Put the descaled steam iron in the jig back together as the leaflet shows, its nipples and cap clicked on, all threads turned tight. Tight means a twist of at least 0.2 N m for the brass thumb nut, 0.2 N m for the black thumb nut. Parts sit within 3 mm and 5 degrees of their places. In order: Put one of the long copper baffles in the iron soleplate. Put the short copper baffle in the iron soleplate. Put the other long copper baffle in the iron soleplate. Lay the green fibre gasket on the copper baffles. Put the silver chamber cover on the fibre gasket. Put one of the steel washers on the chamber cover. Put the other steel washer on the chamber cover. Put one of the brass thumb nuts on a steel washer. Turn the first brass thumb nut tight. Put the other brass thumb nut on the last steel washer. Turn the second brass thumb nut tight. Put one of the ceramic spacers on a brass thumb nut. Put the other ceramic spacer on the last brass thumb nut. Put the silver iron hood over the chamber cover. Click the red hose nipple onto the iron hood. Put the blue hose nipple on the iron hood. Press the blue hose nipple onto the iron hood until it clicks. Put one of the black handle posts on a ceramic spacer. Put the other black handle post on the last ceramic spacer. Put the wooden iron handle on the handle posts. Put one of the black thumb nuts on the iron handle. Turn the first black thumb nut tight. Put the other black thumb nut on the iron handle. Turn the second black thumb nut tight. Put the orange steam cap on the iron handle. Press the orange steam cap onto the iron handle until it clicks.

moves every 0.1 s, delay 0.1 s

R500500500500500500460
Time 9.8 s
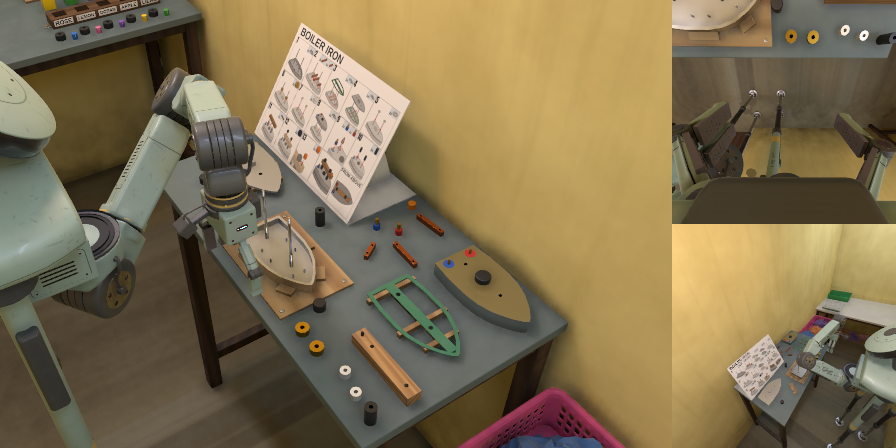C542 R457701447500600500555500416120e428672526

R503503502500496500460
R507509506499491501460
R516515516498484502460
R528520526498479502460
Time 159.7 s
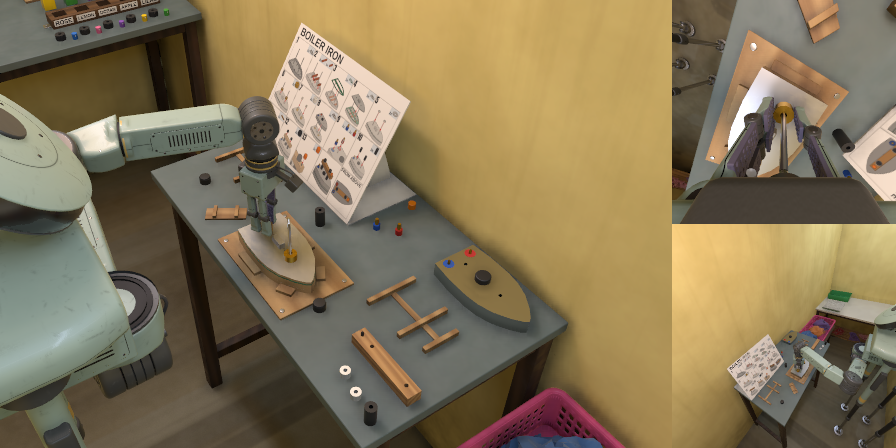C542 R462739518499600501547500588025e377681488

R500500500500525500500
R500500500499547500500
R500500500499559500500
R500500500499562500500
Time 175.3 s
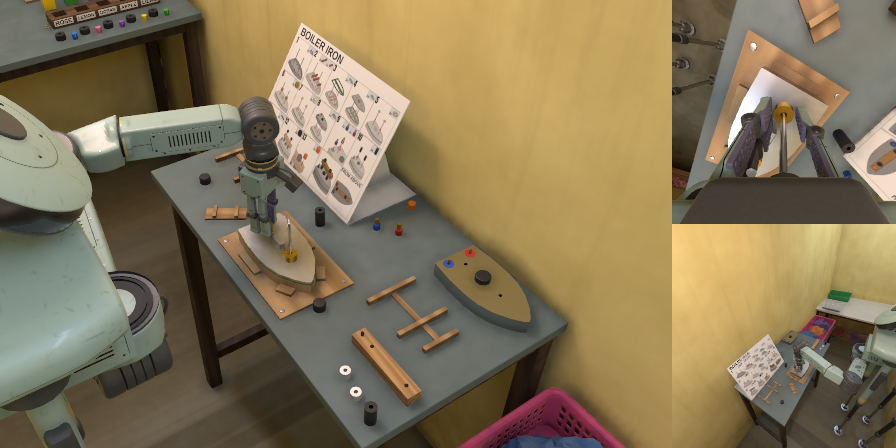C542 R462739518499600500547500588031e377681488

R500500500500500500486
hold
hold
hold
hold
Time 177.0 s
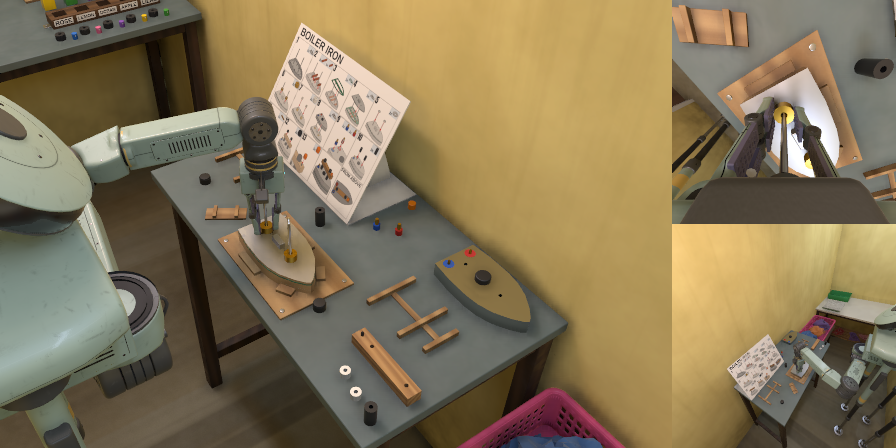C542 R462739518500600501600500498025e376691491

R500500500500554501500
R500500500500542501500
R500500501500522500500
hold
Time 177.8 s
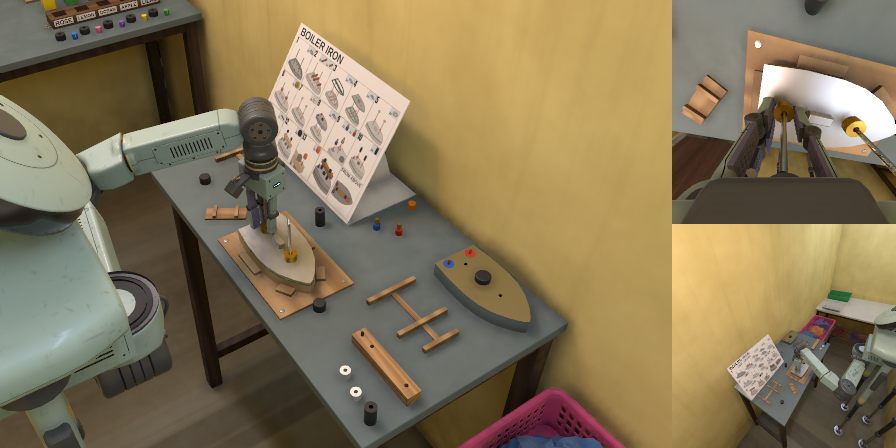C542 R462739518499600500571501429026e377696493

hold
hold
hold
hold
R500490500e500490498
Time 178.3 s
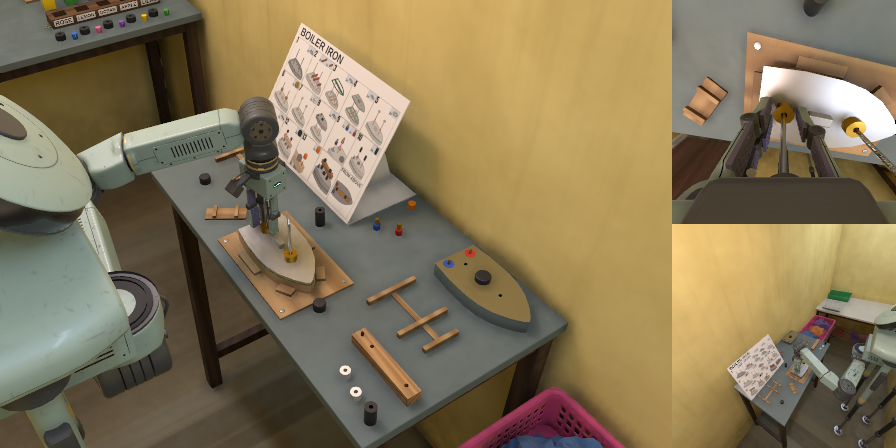C542 R462739518499600500570501429032e377696493

R500477500e500475494
R500459499e503462491
R500449499e506465492
R500448500e508471494
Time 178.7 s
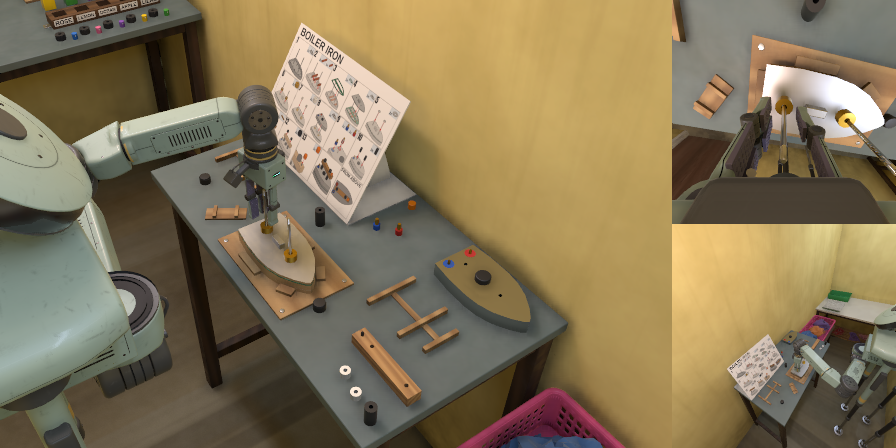C542 R462730518499600500570501429032e378687491

R502453498
R506465489500498500500
R511478477500496500500
R519489461500494500500e509492500
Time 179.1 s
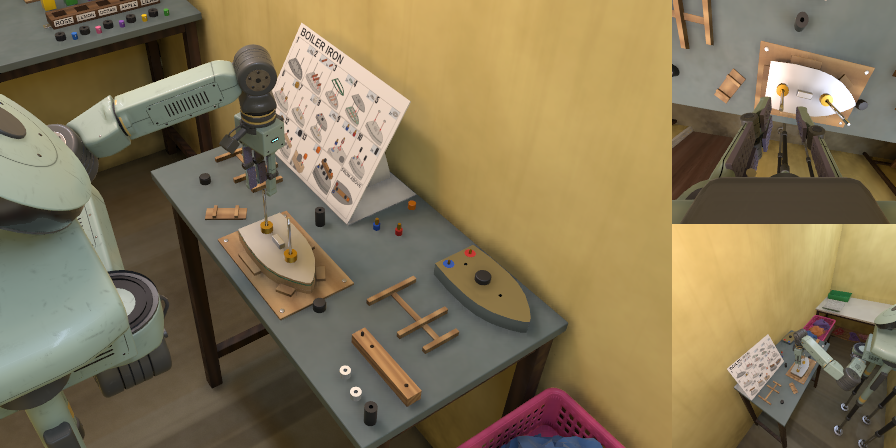C542 R463710515500600500572500430032e382676488

R526498448500493500500
R529506441500494500500e517497506
R530510439500494500500
R529514440499494500500
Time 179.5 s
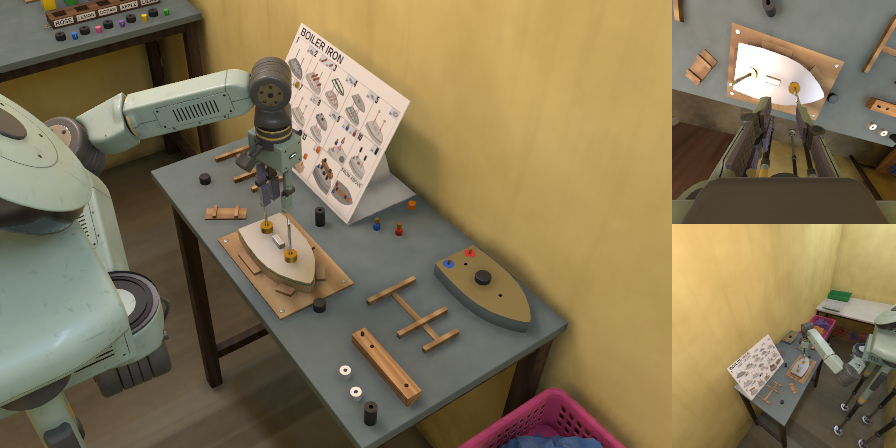C542 R472709497499600501577501436032e386674489

R530517439499494500500e531501511
R529520440499494499500e536503512
R529522441499494499500e542506513
R528523442499494499500e547506511
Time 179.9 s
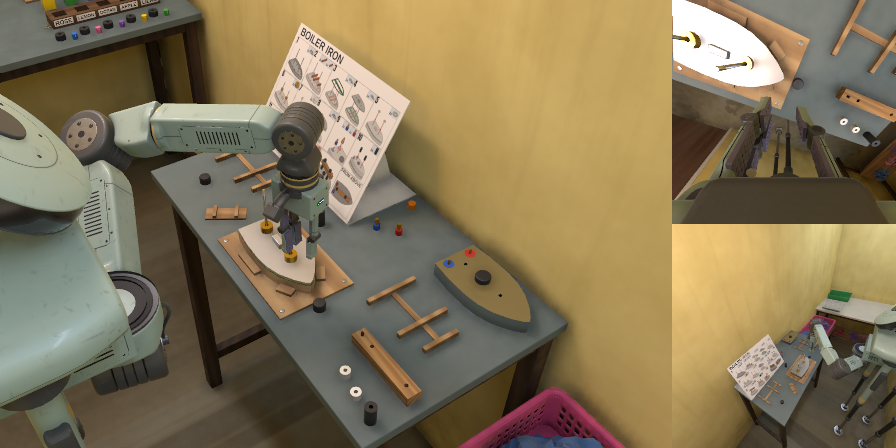C542 R485717469499600501583501444032e402672494

R528525443499494499500e554516513
R528529445499494500500e557512508
R526532448499494500500e560518506
R521532456500495499500e551516502
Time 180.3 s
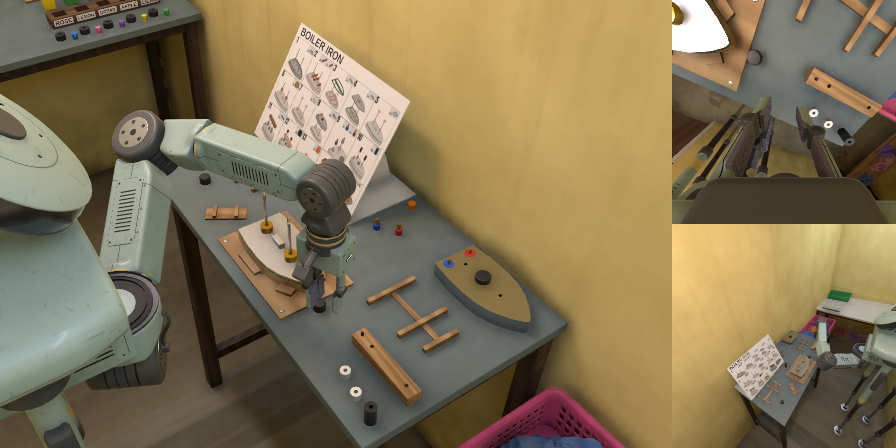C542 R495726449499600501587501450032e419676497

R516531466499496499500
R510525480499497499500
R505519490499498499500
R502510497
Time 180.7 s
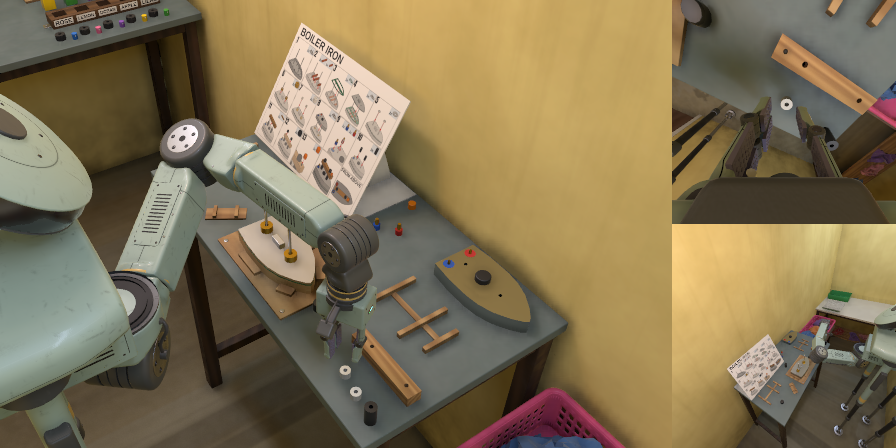C542 R501738434499600501590501456032e436680496

R501504500500499500500
hold
hold
hold
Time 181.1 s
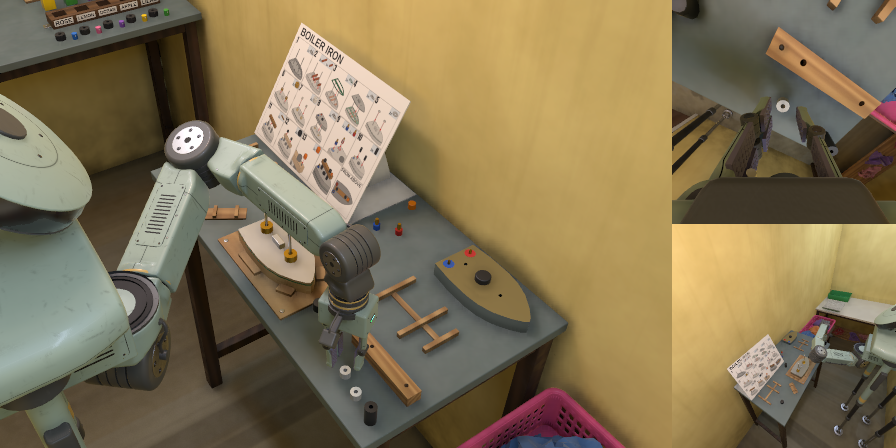C542 R502741434499600501590501457032e438681496

hold
R499510500500500500504
R499520500
R499523500
R500519501
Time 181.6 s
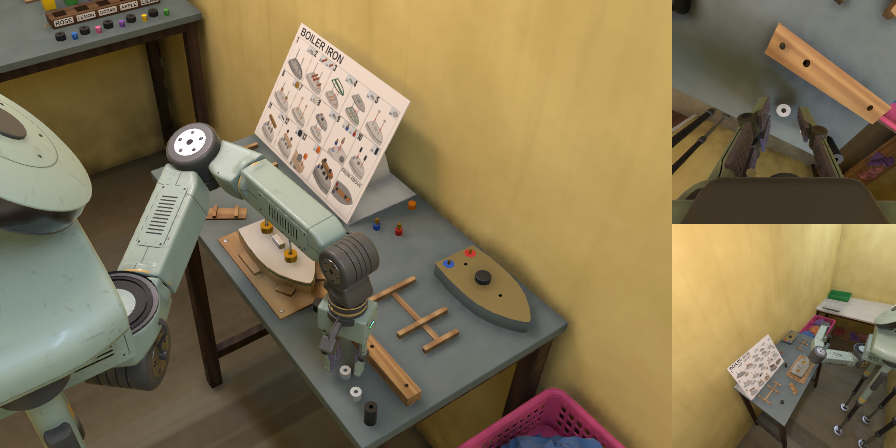C542 R502746434499600501590501457036e438683497

R500510500
hold
R500500500
hold
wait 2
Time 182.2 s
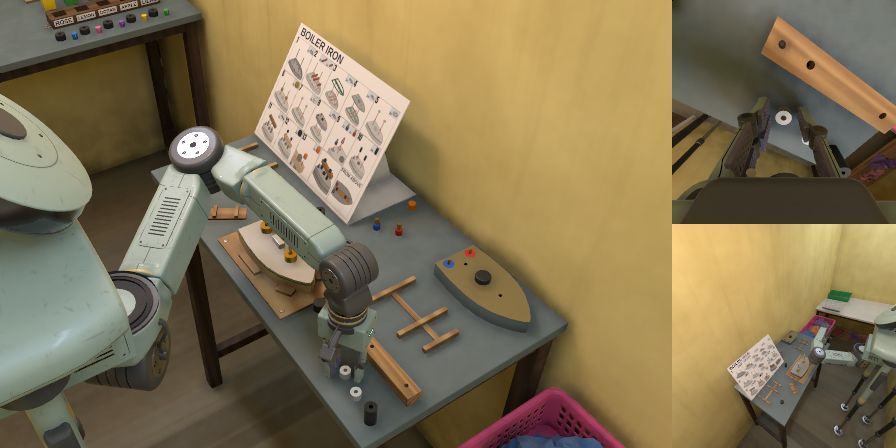C542 R502750434499600501590501457036e438685498

R500500500500500500480
hold
hold
hold
hold
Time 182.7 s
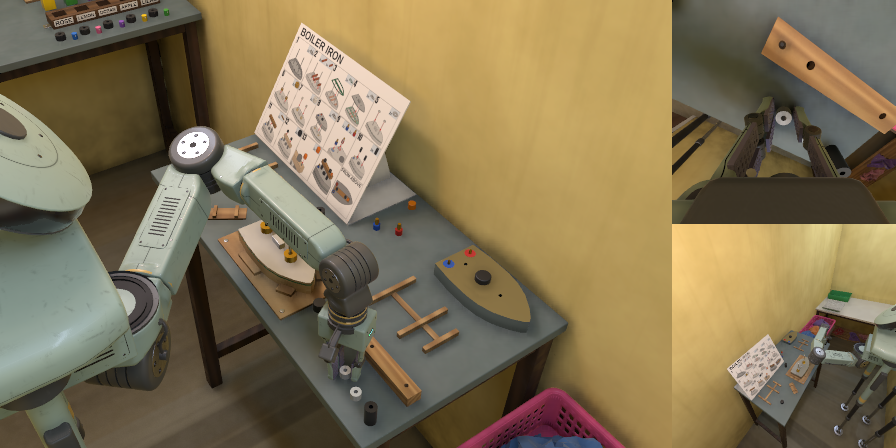C542 R502750434499600501590501457021e438685498

hold
hold
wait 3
R500492501
R499484503500499500500
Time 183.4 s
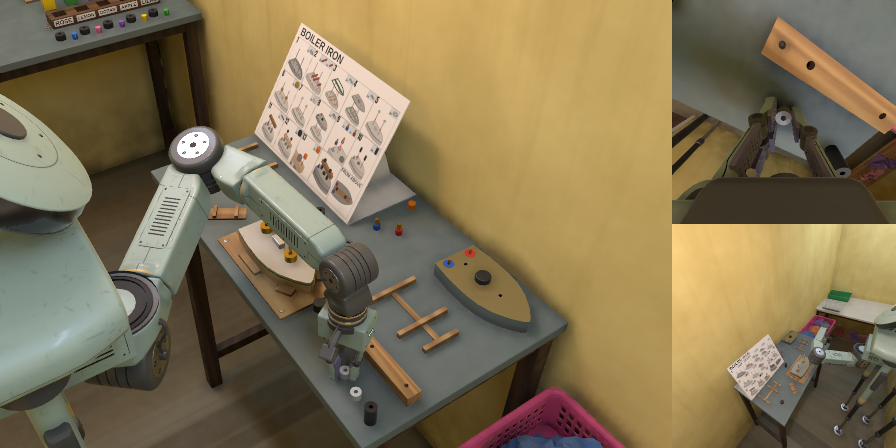C542 R502750434499600501590501457018e438685498

R494476514500497500500
R489472527500495500500
R483468541500494500500
R479467548500493500500
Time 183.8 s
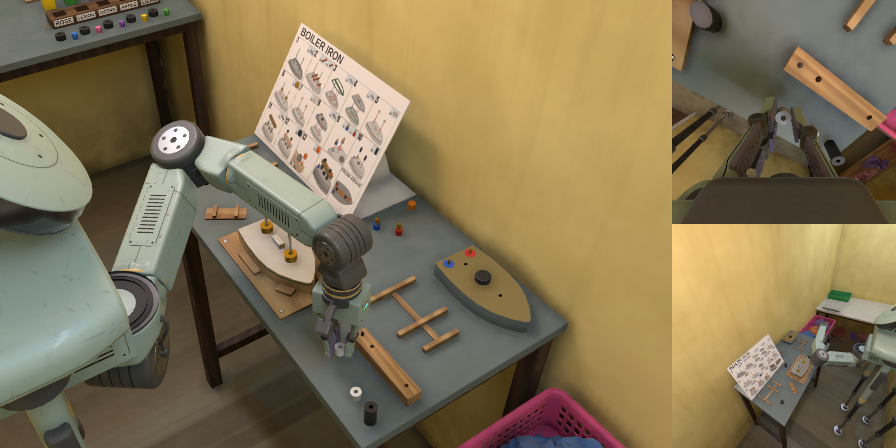C542 R499739441500600501592500461018e431682498

R477465554500493500500
R476466555500493501500
R476468554500493501500
R476468555501493501500
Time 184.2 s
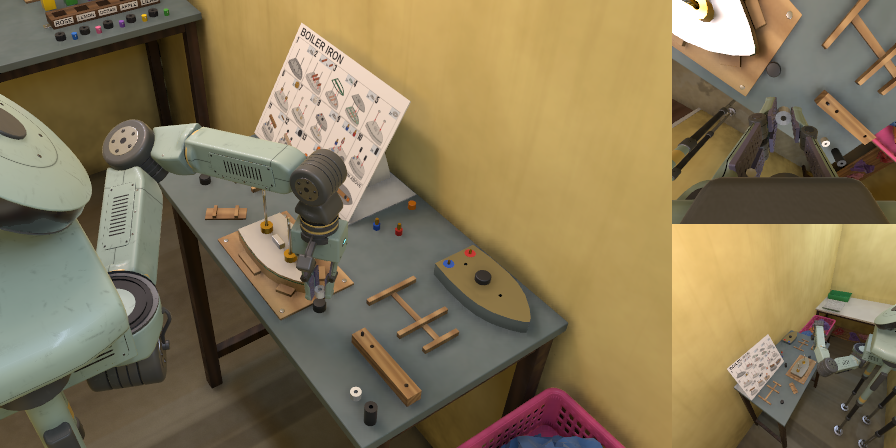C542 R489725463500600500596500471018e410682499

R476468556501493500500e468496492
R478470554501494500500e470485487
R480473549500494501500e475479485
R483478540501494501500e484483488
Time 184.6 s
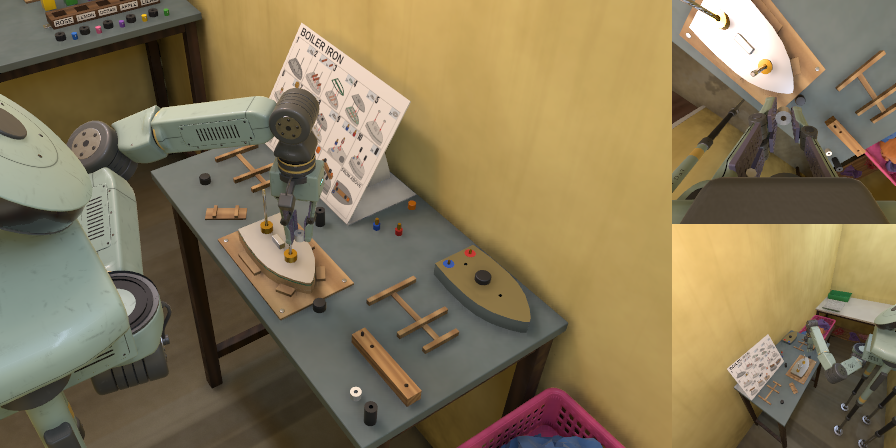C542 R480712486500600500598500480018e396680496

R488484529501495501500e491491493
R492490519501496500500
R497495509
hold
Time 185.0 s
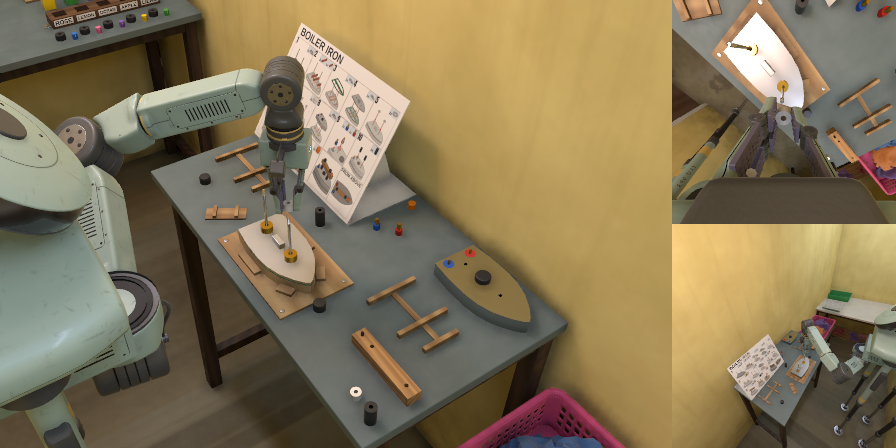C542 R475706497500600500599500486018e391676492

hold
R500501500
hold
hold
hold
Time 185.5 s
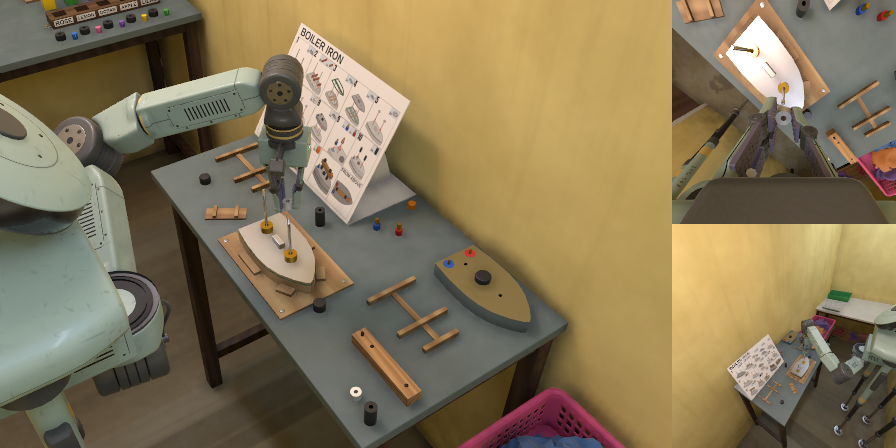C542 R475706497500600501599500487018e391676492

R500507500
R499514501
R499518501
R500516500
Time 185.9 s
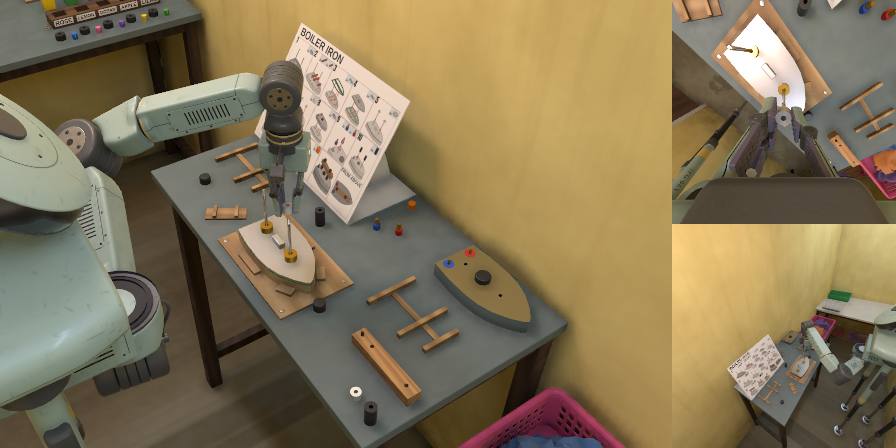C542 R475711497500600501599500487018e390678493

R500514500
R500512500
R500511500
R500510500
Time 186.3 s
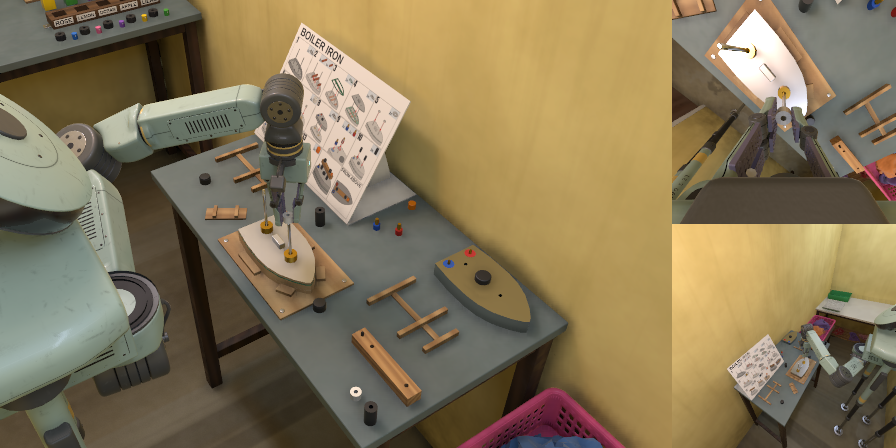C542 R475716497500600501599500487018e389681494

R500506500
hold
hold
R500507500
R500516500
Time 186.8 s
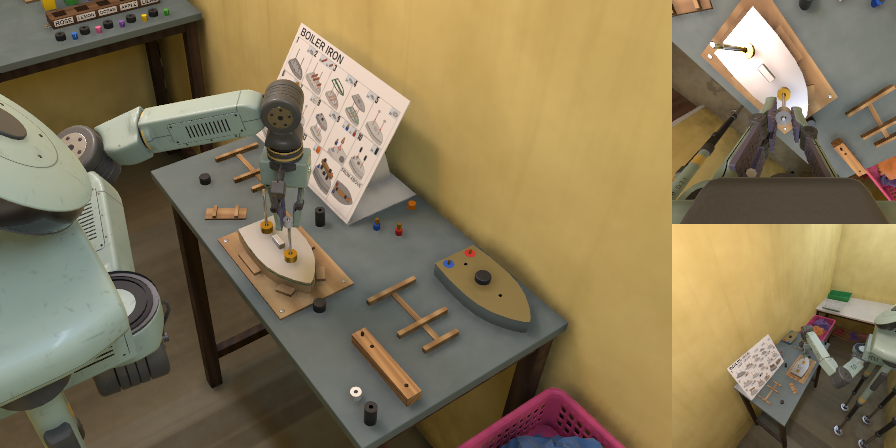C542 R475718497500600501599500487018e388682494

R500527501
R500533501
R499532500
R500526500
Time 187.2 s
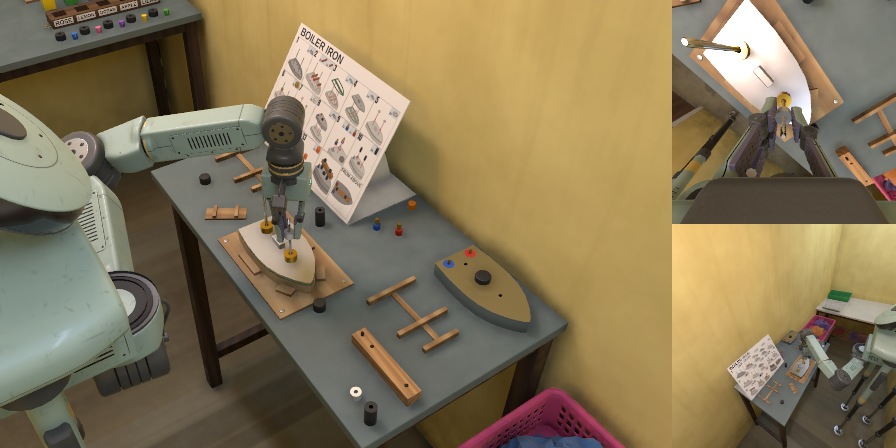C542 R475729497500600501599500487018e387688495

R500518500
R500513500
hold
hold
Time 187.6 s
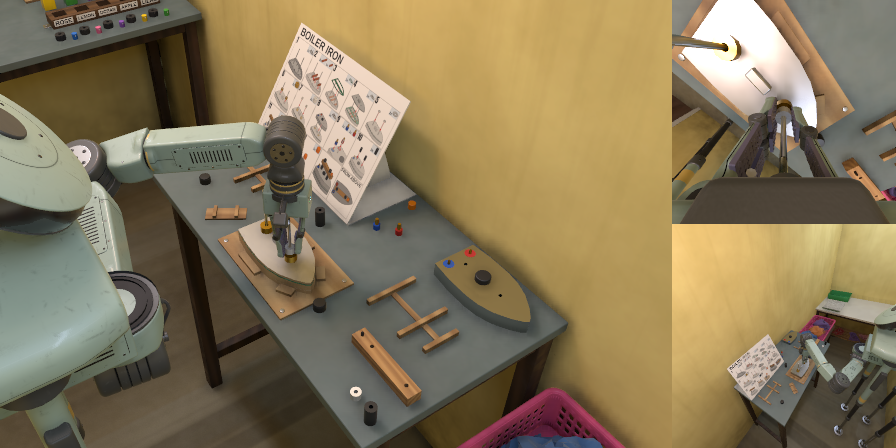C542 R475736497500600501599500487018e386691496

hold
R500500500
R500500500500500500507
hold
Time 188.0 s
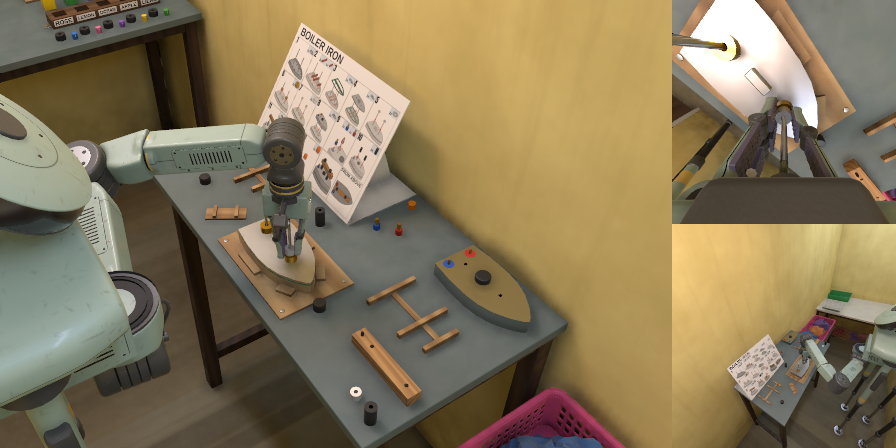C542 R475737497500600501599500487018e386691496

hold
hold
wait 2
R500490500500500500511
R500477500
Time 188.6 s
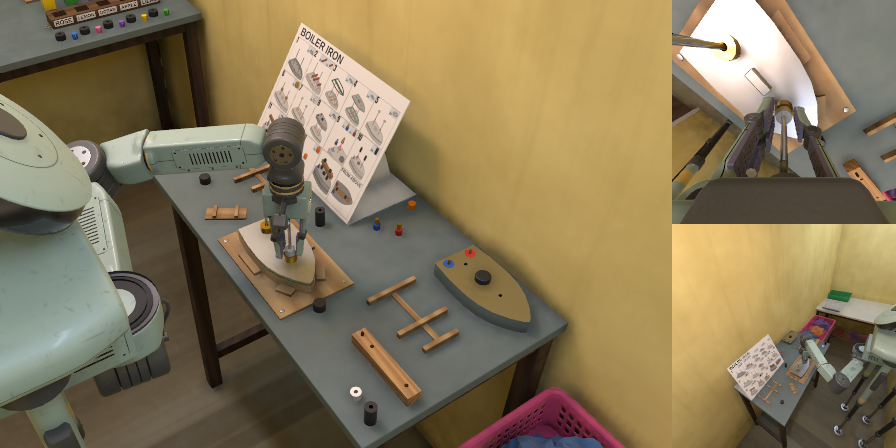C542 R475736497500600501599500487026e386691496

R500461500
R500453499
R501451499500499500500e507473493
R502459497e508476494
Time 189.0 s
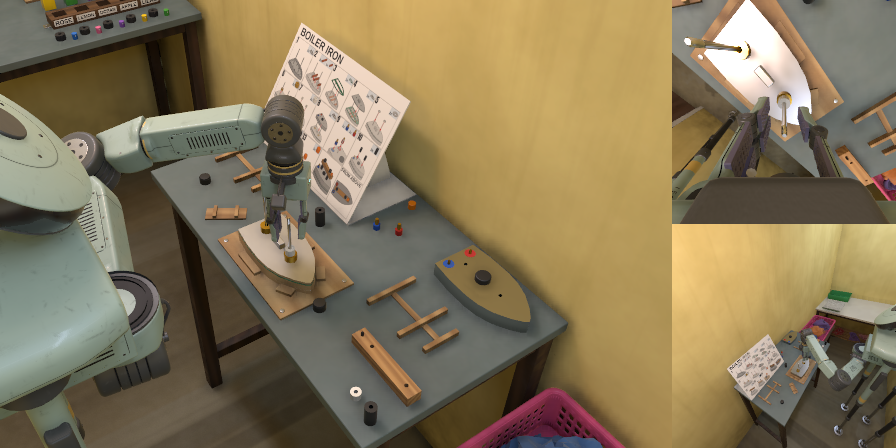C542 R475723497500600501599500487036e388685495

R506472486500497501500e509480495
R512484473500494500500e512483497
R518498457500493500500e515484498
R523508447500492500500e520483498
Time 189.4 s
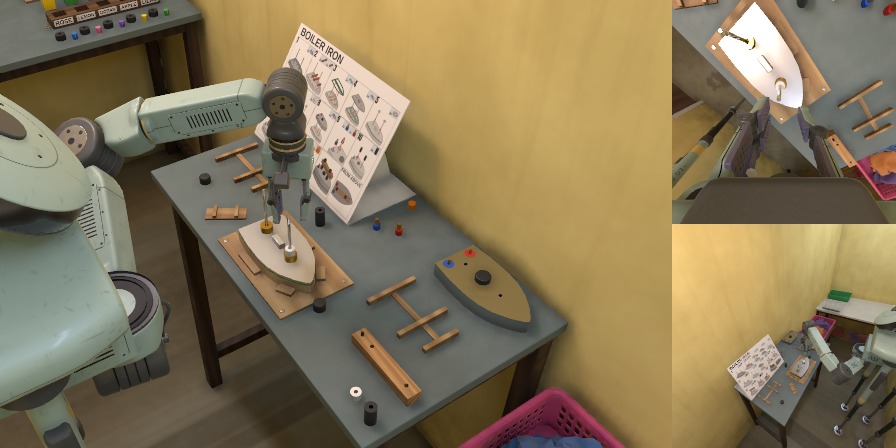C542 R477710492500600501600500491036e391676492

R525516442499492500500e527491503
R526520440499492500500e535501509
R525523440499493500500e542506511
R524524442499493500500e547509510
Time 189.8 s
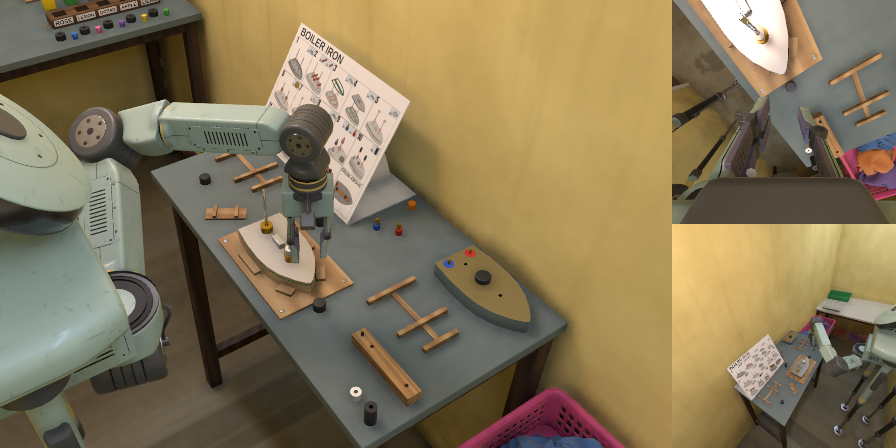C542 R487715469499600501600501502036e402672493

R525526443499493499500e554515510
R525528443499493499500e558513505
R524530444500493499500e561516502
R522529448500493500500e559513496
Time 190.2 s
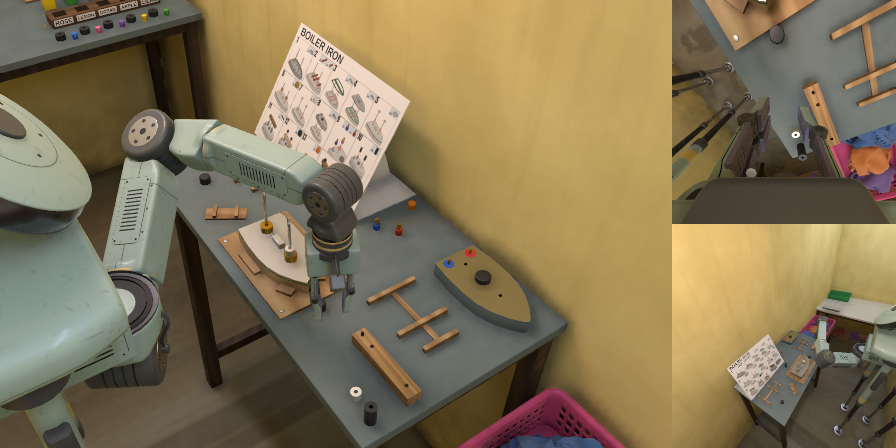C542 R498727442499600501599501514036e430677496

R519528455499494500500
R516526463499494499500
R511521475499495499500e528511495
R507515486499496499500e521520500
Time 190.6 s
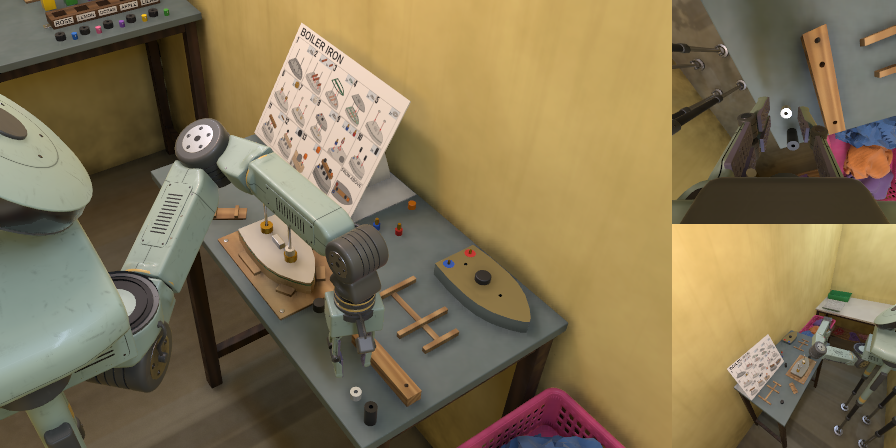C542 R504737426499600501598501521036e445678493

R503509495e510518503
hold
R500500500
hold
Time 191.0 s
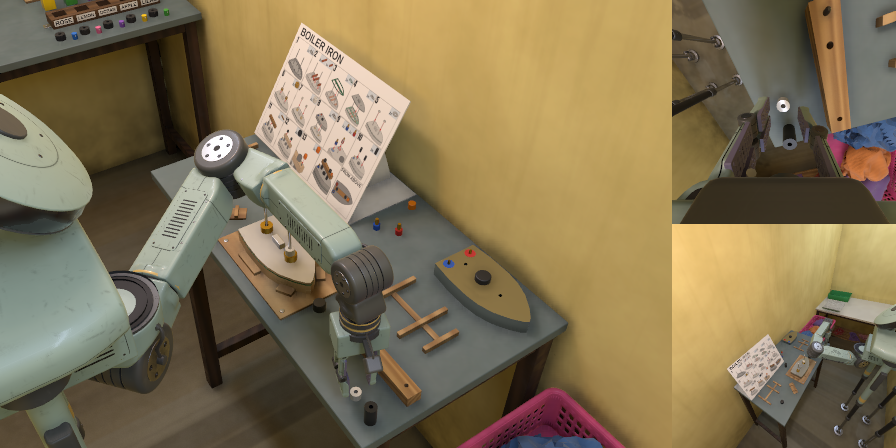C542 R506741423499600500597500525036e450684493

hold
hold
R500511500
R500521500
R500523500
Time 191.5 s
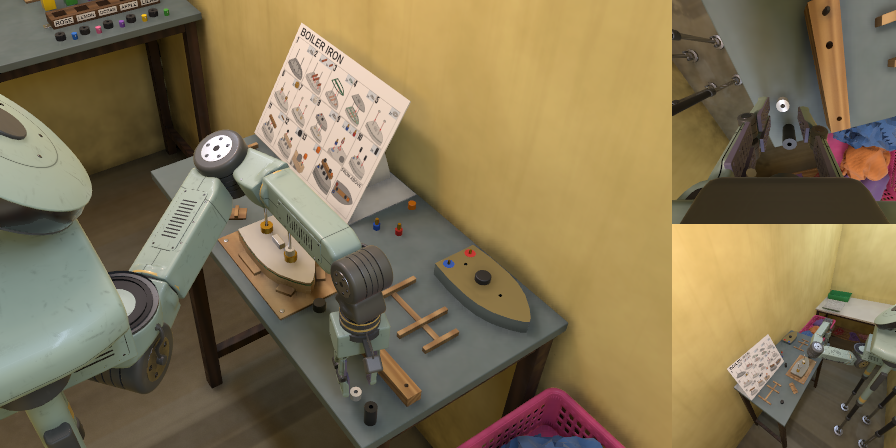C542 R506742423500600500597500525036e450684493

R500517501
R500510500
hold
hold
